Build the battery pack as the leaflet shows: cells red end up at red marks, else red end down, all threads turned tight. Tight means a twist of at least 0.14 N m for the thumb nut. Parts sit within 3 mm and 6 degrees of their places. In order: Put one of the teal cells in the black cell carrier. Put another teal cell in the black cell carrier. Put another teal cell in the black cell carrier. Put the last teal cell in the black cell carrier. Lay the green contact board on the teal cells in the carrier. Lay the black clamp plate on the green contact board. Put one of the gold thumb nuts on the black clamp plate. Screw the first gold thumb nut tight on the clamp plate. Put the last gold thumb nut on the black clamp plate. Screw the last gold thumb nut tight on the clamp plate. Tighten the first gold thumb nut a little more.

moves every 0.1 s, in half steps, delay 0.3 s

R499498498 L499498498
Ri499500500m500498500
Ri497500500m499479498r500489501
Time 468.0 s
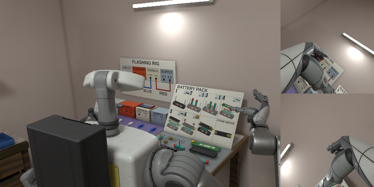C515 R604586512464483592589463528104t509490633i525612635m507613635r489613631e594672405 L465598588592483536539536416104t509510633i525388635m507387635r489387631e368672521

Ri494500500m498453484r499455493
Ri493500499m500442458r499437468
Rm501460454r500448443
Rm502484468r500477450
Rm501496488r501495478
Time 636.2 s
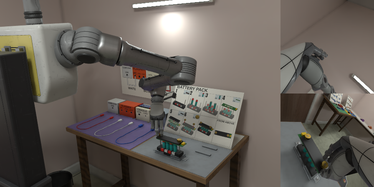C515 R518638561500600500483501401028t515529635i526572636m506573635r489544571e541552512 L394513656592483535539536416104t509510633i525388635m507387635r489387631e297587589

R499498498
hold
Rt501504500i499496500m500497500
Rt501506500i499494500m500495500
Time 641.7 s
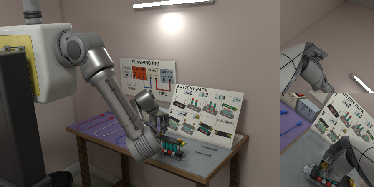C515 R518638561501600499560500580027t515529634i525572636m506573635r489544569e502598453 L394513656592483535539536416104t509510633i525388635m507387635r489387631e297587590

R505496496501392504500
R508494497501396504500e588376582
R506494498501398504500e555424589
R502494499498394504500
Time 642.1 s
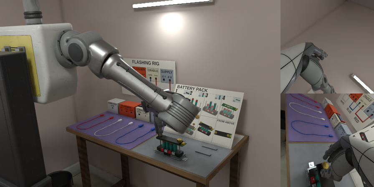C515 R518638561502600499480502598027t515529634i525572636m506573635r489543571e530570452 L394513656592483535539536416104t509510633i525388635m507387635r489387631e297587590

R497494500498388504500
R497494502498384504500
R497494502497384502500
R497494502496386501500
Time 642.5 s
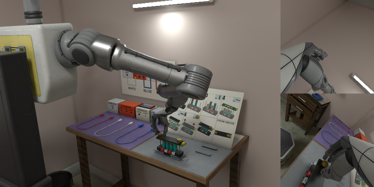C515 R519638561502600500418502558027t515529634i525572636m506573635r489543571e543552468 L394513656592483535539536416104t509510633i525388635m507387635r489387631e297587590

R497496500496384501500
R497498500497384500500e487502601
R498498501496386498500
R500496500498396497500
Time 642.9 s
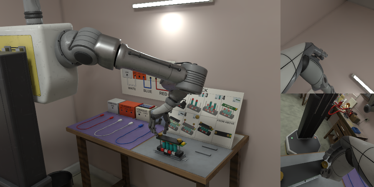C515 R518638561500600502402501478027t515529634i525572636m506573635r489543571e543555489 L394513656592483535539536416104t509510633i525388635m507387635r489387631e297587590

R500496500498410497500
R499498498498430497500e493486545
R499502498497452500500e497476540
R499504498499472498500
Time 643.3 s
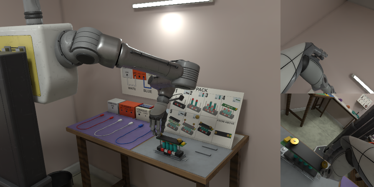C515 R518638561499600501448501414027t515529634i525572636m506573635r489543571e541555506 L394513656592483535539536416104t509510633i525388635m507387635r489387631e297587590

R500504497499488498500
R500502497500496500500
hold
R499500498
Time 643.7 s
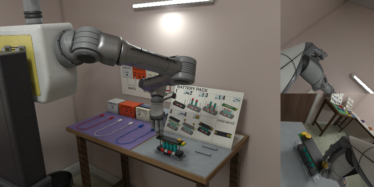C515 R518638561500600500484500401027t515529634i525572636m506573635r489543571e540551512 L394513656592483535539536416104t509510633i525388635m507387635r489387631e297587589

hold
hold
hold
Rt501503500i500496500m500498500
Rt501506500i500494500m500495500
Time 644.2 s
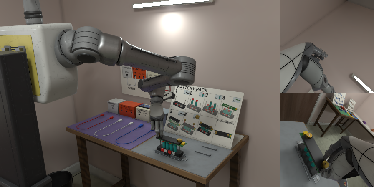C515 R518639561500600500486500401027t515529634i525572636m506573635r489543571e540552512 L394513656592483535539536416104t509510633i525388635m507387635r489387631e297587589

Ri500493500
R500498497500502500500t501505500i500493500m500495500
R500498497499504498500t501505500i500498499m500495500
R500500497500508500500t500500499m500495500
R500500500500514500500t500504499i500495499m500499500
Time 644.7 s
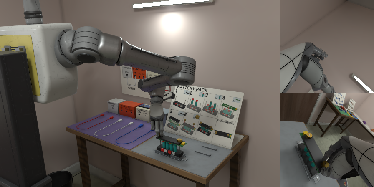C515 R518639561500600500486500401018t516534634i526567636m506568635r489543571e540552512 L394513656592483535539536416104t509510633i525388635m507387635r489387631e297587589

R500498497500522500500t501509497i499492498m500497498r500500498
R500498497500538500500t501513497i499491498m500496497r500500497
R500500497502558499500t501512497r500500497e506502481
R500500497502584499500t501511497r500500497
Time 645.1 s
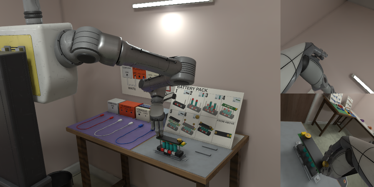C515 R518639561500600500480500402016t516534634i526566636m506565636r489543571e540552512 L394513656592483535539536416104t509510633i525388635m507387635r489387631e297587589

R500498497503604500500t501512496m500495498r500500497
R500500497501612502500t501514496i498491497r500500497e515498429
R500500497501614502500t501515496i497490497m500494498r500500497
R500498497503616500500t501515496r500501497
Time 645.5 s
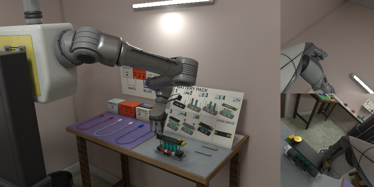C515 R518639561501600500442500419014t516535634i527564636m507565635r489543568e542552507 L394513656592483535539536415104t509510633i525388635m507387635r489387631e297587589

R500498497504616499500t501515495r500501497
R500500497504616499500t502515495e504484398
R500500497503614500500t502515495r500501498
R500500497503610500500t501515495
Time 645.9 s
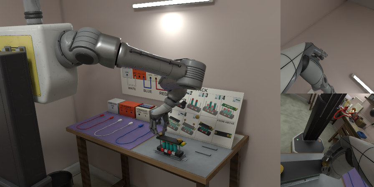C515 R518639561501600499401501488013t516536634i526564636m507565635r489544564e545552490 L394513656592483535539536415104t509510633i525388635m507387635r489387631e297587590

R498500497504602499500t501515495r500502499e473530403
R496500498504600499500t501514495e445586394
R495500496504602499500t502515496
R494500499505606496500t502515496e396640420
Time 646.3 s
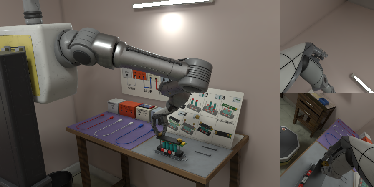C515 R519639561501600497424502564013t516536634i526565636m507565635r489545561e545548470 L394513656592483535539536416104t509510633i525388635m507387635r489387631e297587589

R496500501504612495500t502516495
R497500500504616495500t502516495i499492497
R497498500504616495500
R497498500502616496500
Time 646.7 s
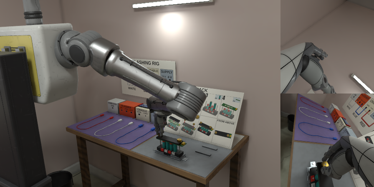C515 R518639561499600498486502599013t516535635i526563636m507564635r489546561e530569452 L394513656592483535539537416104t509510633i525388635m507387635r489387631e297587590

R497498500499618496500
R497498500499608496500e389582599
R497498500499594496500t502516495
R497498500498574497500
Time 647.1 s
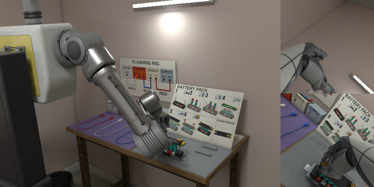C515 R519639561499600500565501576013t516535634i527563636m507564635r489546561e502599453 L394513656592483535539536416104t509510633i525388635m507387635r489387631e297587590

R497498500498552497500
R497498500499532498500
hold
hold
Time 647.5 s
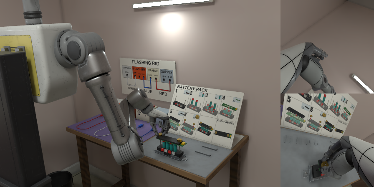C515 R518639561499600501598500518013t516535634i527564636m507565635r489546561e482612471 L394513657592483535539536415104t509510633i525388635m507387635r489387631e297587590

hold
Rt502512497i498493498m500495498
Rt500504499i499498499m500498499
R500498500500496500500t500499500i500501500m500501500e510496497
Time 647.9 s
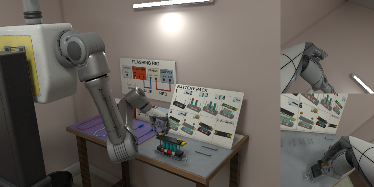C515 R518639561500600500600500504013t516536634i527564636m507565635r489546561e478613476 L394513656592483535539536416104t509510633i525388635m507387635r489387631e297587590

R499496498500492500500
R499494498500486500500t500499500m500501500
R499494498500476500500t500499500i500501500
R500494497500458500500t500497500i500503500m500503500
R500494497500440500500t499494500i500508500m500506500r500499503e555472437
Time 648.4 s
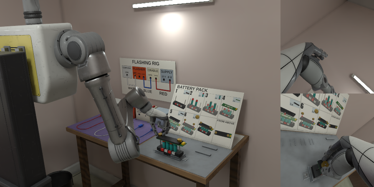C515 R518639561500600500600500507016t516534634i527566636m507567636r489546561e480613475 L394513656592483535539536416104t509510633i525388635m507387635r489387631e297587590

R502496496501418502500t499496500i499506500m500506500r500498506
R502498496501398502500m500502500r500497507
R502498496501388502500r500499506e622404413
R502498496501386502500r500499504
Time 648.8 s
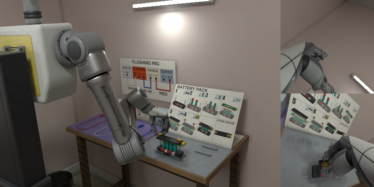C515 R518638561501600499594500535023t515531634i527569636m507570636r489546561e487610467 L393513657592483535539536415104t509510633i525388635m507387635r489387631e297587590

R500498497501386504500r500500503
R499496498501386504500
R502496499501390504500
R505496496501394504500
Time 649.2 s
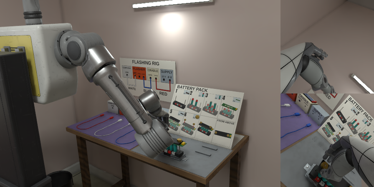C515 R518638561502600499542500591028t515529634i526573636m507572636r489544569e510592450 L394513656592483535539536416104t509510633i525388635m507387635r489387631e297587590

R508494497501396504500e586374583
R508494497498398504500e556420590
R502494499498396504500
R497492502498390504500
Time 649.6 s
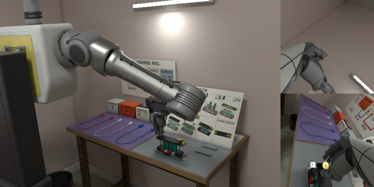C515 R518639561502600499463502593028t515529634i526573636m507572636r489544571e536561456 L394513656592483535539536416104t509510633i525388635m507387635r489387631e297587590

R497492502498396504500
R497494502498410504500
R498498501497430502500
R498500501497450500500
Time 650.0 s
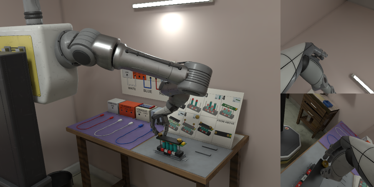C515 R519638561502600500409502542028t515529634i526573636m507572636r489544571e544551473 L394513656592483535539536416104t509510633i525388635m507387635r489387631e297587590

R497502500497472500500
R498504497497488500500
R499504498
R500500500500498500500
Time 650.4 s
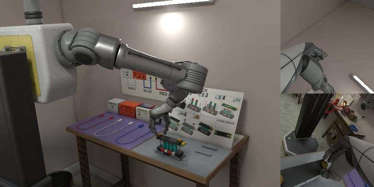C515 R519638561500600501400500490028t515529634i526573636m507572636r489544571e544554487 L394513656592483535539536416104t509510633i525388635m507387635r489387631e297587590

R500498500
hold
Rt500502500i500497500m500499500
Rt501505500i500493500m500495500
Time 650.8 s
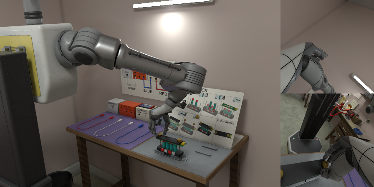C515 R518639561500600500401500485028t515529634i526573636m507572636r489544571e544554489 L394513656592483535539536416104t509510633i525388635m507387635r489387631e297587590

Rt501506500i500492500m500494500
R499500498500502500500t501505500i500492499m500494500
Rt501505500i500497499m500494500
R500498497t500500499m500494500
Rt500504499i499495499m500498499
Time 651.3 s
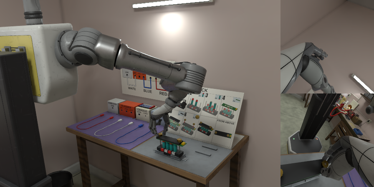C515 R518639561500600500401500484019t516533635i526567636m507568636r489544571e544554489 L394513656592483535539536416104t509510633i525388635m507387635r489387631e297587590

R500500497500502500500t502516495i498489497m499494496r500500498
Rt503525491i497486495m499490494r500500497
R500498497500504500500t502523492r500500497
R499498498500506500500t502523492i497486495r500500497
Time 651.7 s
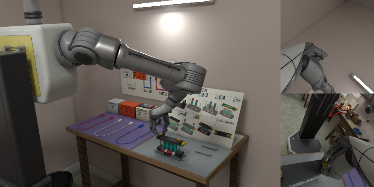C515 R518639561500600500401500485016t516533634i526565636m507564636r489544571e544555489 L394513656592483535539536416104t509510633i525388635m507387635r489387631e297587590

R499498498500510500500t502523492r500500497
R499498498500518500500t502523492r500500497
R499498498502528499500t502523492r500501497
R500498497502540499500t502523492r500501497
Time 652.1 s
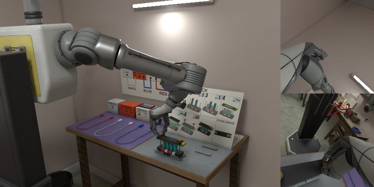C515 R518639561500600500401500488013t516536634i526564636m507564635r489544567e544555488 L394513656592483535539536416104t509510633i525388635m507387635r489387631e297587590

R500498497502552499500t502523492r500501497e502490456
R500498497500564500500t502524491
R498498497503570500500t502527490i497484494m499489495r500501498
R498500497503572500500t503529488i496482493m499487494
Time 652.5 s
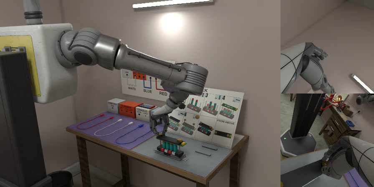C515 R518639561500600499400500508012t516536634i526564636m507564635r489544563e544554483 L394513656592483535539536416104t509510633i525388635m507387635r489387631e297587590

R499500496502572499500t503530487r500501499
R498500497502574499500t503530487
R498498497502574499500t502530488i496481493
R496498498502572499500t502530488
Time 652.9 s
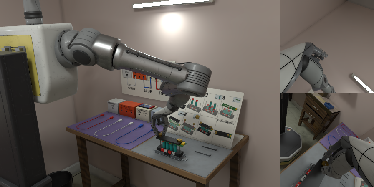C515 R519639561500600499416501554011t516536634i527564636m506562634r489546561e544552471 L394513656592483535539536416104t509510633i525388635m507387635r489387631e297587590

R494500499503572498500t502530487
R494500499503572498500t502530487m500489495
R496500498503574498500t502530487
R496498498503576498500t502530487
